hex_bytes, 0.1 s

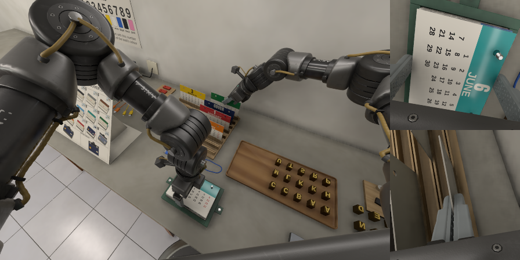R 145 491 595, -47 82 32, 55 -1 83, 1. L -18 538 203, 0 100 0, 50 0 87, 104. Base. Head -6 50. Camera 585, 0 76 65, 100 0 0

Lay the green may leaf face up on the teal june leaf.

8078017F6800800800FFC8048048087F67E7802000800800800800800
